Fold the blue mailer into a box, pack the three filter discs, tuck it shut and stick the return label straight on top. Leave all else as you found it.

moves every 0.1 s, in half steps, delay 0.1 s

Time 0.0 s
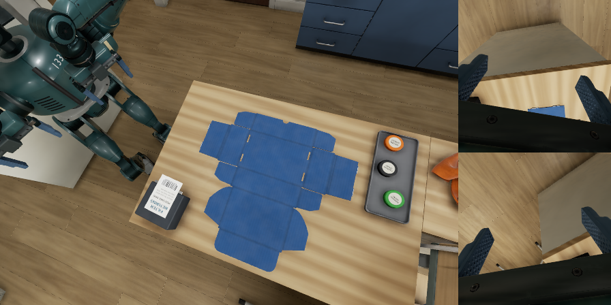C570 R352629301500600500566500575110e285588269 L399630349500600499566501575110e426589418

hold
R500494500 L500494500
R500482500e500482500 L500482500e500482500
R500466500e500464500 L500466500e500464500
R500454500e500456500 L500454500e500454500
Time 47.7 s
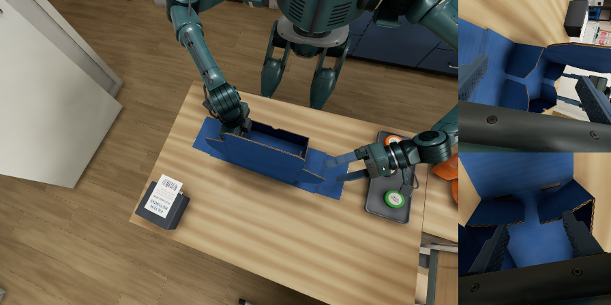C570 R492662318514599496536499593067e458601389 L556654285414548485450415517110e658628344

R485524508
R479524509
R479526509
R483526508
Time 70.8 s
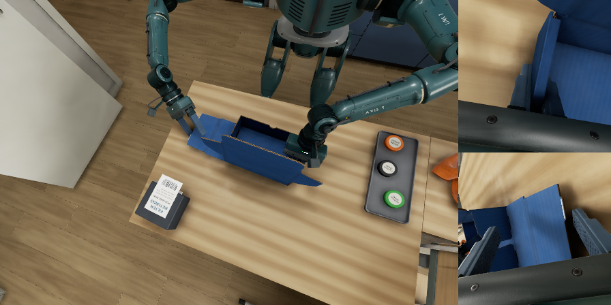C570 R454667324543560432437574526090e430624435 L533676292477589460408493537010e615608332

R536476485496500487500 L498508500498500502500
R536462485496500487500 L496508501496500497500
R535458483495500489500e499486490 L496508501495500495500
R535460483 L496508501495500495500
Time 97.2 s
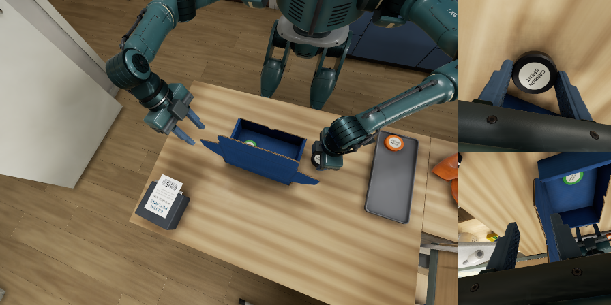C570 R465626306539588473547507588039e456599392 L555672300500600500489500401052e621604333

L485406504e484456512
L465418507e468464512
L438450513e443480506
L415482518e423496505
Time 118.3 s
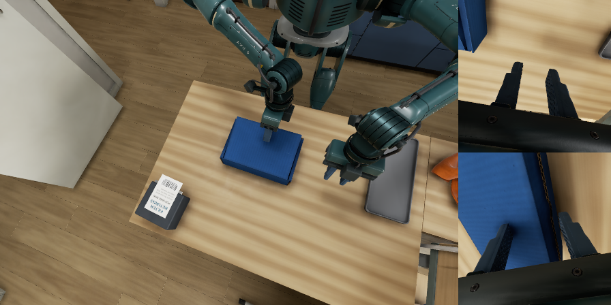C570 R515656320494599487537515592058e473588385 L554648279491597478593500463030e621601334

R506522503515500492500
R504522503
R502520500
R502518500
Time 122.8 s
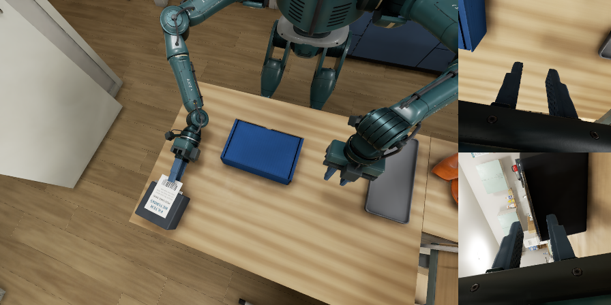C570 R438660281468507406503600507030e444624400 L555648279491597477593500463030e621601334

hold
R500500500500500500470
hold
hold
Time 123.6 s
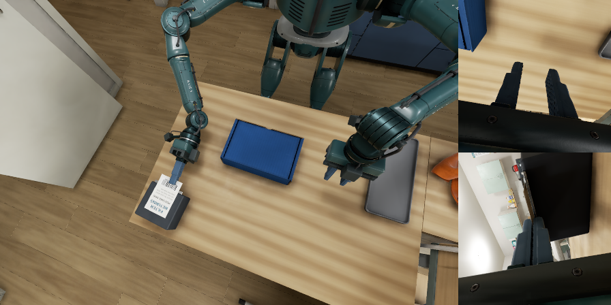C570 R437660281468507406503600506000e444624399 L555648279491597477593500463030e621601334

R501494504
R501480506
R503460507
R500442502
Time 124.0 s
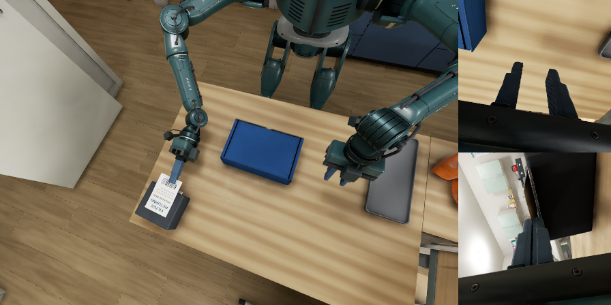C570 R438656281468507406503600507000e443622401 L555648279491597477593500463030e621601334

R503424494
R513410494500498500500e501442508
R544430514e498448514
R577464539500498500500e493464521 L496500501
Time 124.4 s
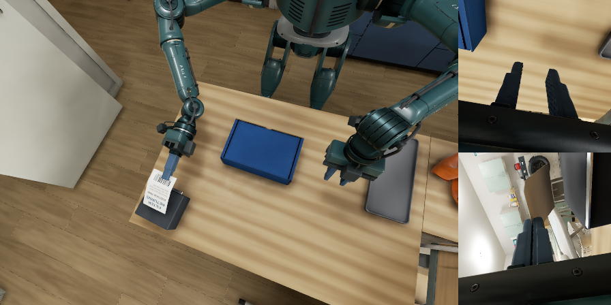C570 R440640281468507405503600506000e443614402 L555648279491597477593500463030e621601334

R591488553e494476517 L473502508
R595494556498498502500e496482512 L449502517500498500500
R597498556e502486502 L436504523498498500500
R597500556500498500500 L436504521
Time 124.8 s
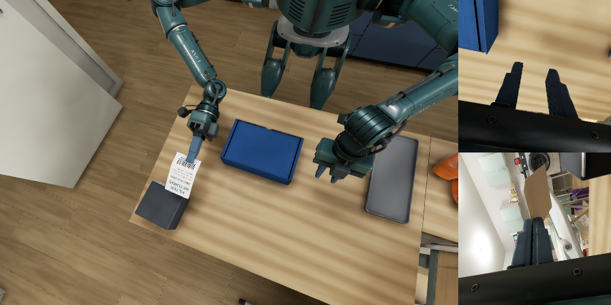C570 R460637293470507405502600506000e442608405 L547648281491597477593500464030e617600334

R597498554500498500500 L438504522498498502500
R597498554498498500500 L436504521498498502500e451496507
R597500554498498500500 L436504521496498501500e448494509
R599504554 L441502520
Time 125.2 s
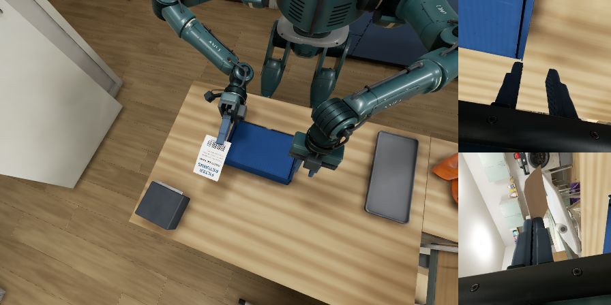C570 R481637305471506404502600506000e443606404 L533649286491597475594500465030e606600335

R600512547500498500500e540500449 L464502511
R600526536500496500500e551508439
R599538528e562524430 L500500500
R592542521498498500500e564534432
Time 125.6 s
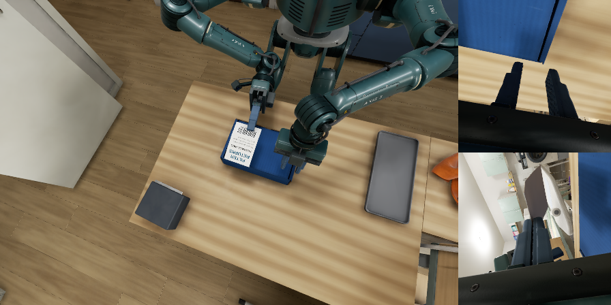C570 R502641314473506404502600506000e451606393 L527650288491596474594500465030e599600336

R557528512
R520510503
hold
hold
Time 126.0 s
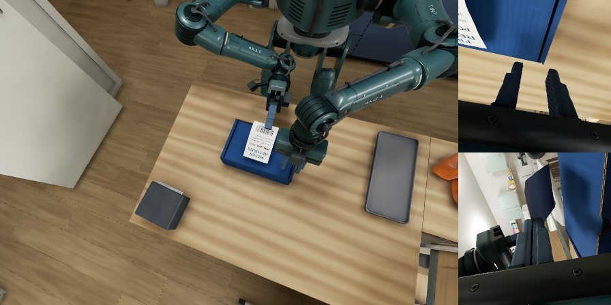C570 R512646317473505404502600505000e461611384 L527650288491596474594500465030e599600336

R503518494500502500500 L455508516
R505534491500504500500 L410516534
R501538492 L398524538
R500528498 L415526530e417520533
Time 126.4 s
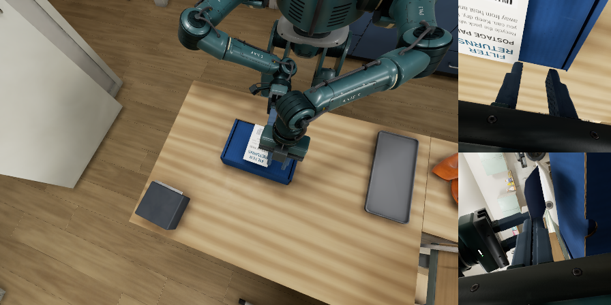C570 R513651315472506404502600505000e462614382 L515652292491596475594500465030e590602338

R502516500 L441530518e440518528
L462536509
R500502500 L483538504
R500500500500500500520 L496534501
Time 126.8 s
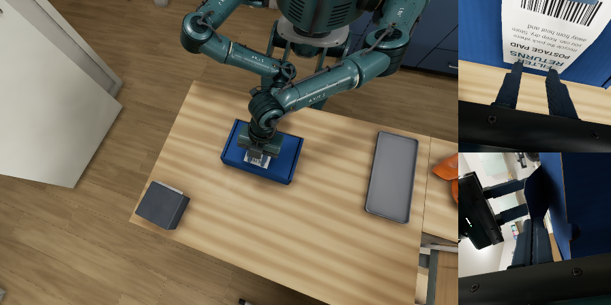C570 R513654315472506404502600505000e463617381 L503659296491596475594500465030e576607343

L500520500
L500516498
hold
R500502502
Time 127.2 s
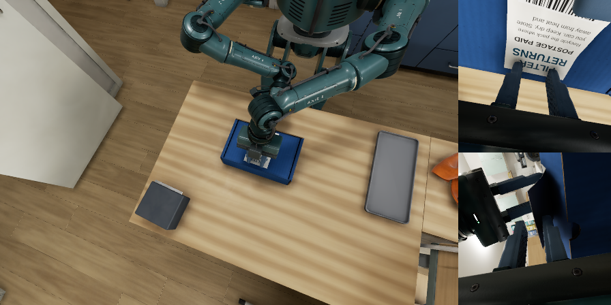C570 R513653316472505404502600505020e463617381 L503661296490596474594500465030e576608343

R503500519
R507500537
R492496553e491494509
R471492559 L500514500
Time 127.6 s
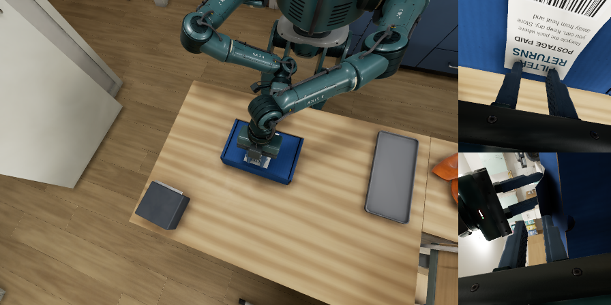C570 R514653322472505404502600505020e463617381 L503661296490596474594500465030e576608343

R437480546 L503498507
R409470531e424460578 L508480517
R396464522e417460601 L515476538
R397462514e414490621 L523488554
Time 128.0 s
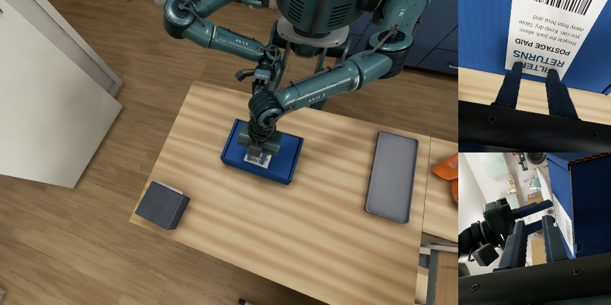C570 R499648331472505404502600505020e452612392 L504658298491596474594500465030e577607343

R394468507e418514636 L517520539
R398472504e439518629 L508534515
R435482501e468510580 L505510511
R478492501e490508531 L509478520
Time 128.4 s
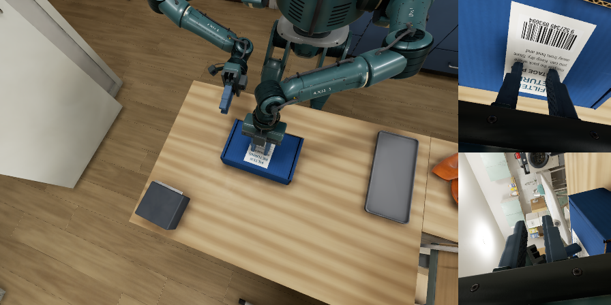C570 R477641332472505404502600505020e434612419 L507661305490596474594500465030e584604340

R498500500e499504504 L517474539
L523490554
L516518541e521490495
L506540515
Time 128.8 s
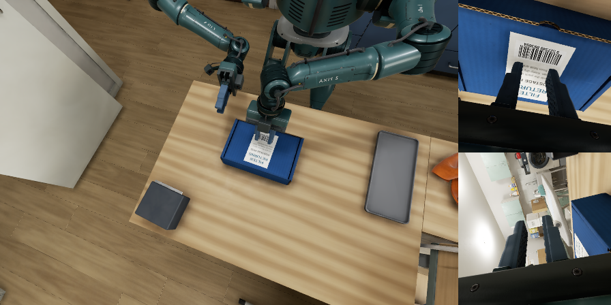C570 R476641332472505404502600505020e433612423 L510658314490596474594500465030e589601339

L500532502
L500510500
L500486500
L502454498
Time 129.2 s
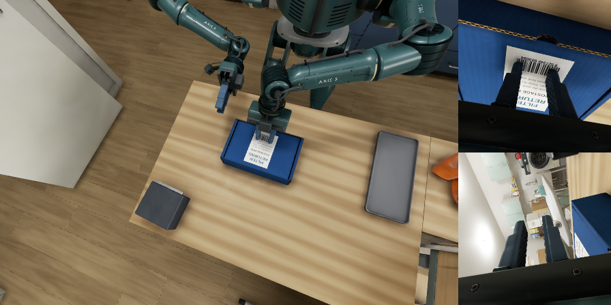C570 R476641332472505404502600505020e433612423 L510661315490596474594500465030e590601338

L510418497
L529408496e529452508
L562430493
L592458489
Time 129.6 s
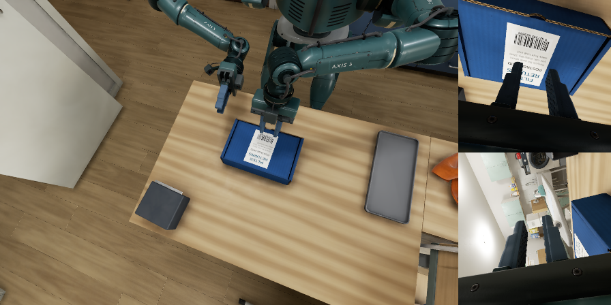C570 R476641332472505404502600505020e433612423 L517644314490596474594500465030e597592339

L607474487
L609478487e606488495
R500500500 L609480487e607490503
L603484488e598496508
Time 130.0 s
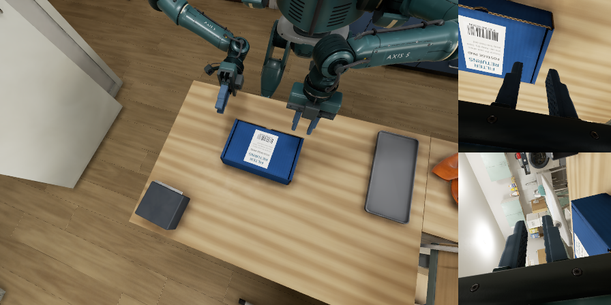C570 R476641332472505404502600505020e433612423 L538639312490596474594500465030e614590338

L564492493
L521498497
L500500500
hold
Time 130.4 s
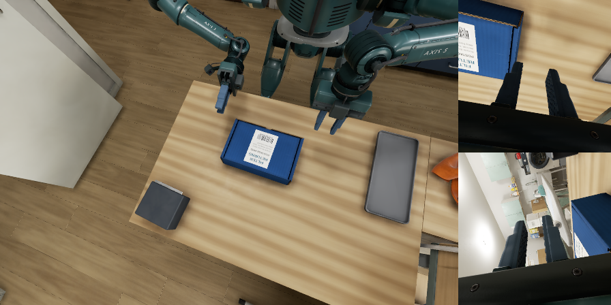C570 R476641332472505404502600505020e433612423 L549637311490596474594500465030e628590339

hold
hold
hold
hold
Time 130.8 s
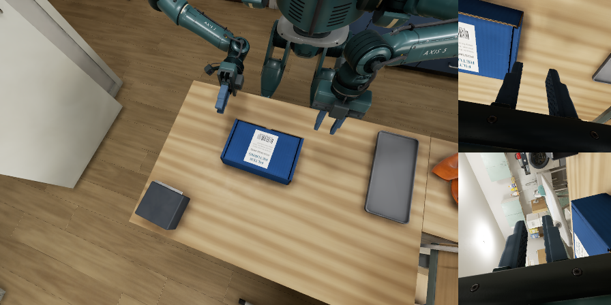C570 R476641332472505404502600505020e433612423 L549637311491596474594500465030e627590339

hold
hold
hold
hold
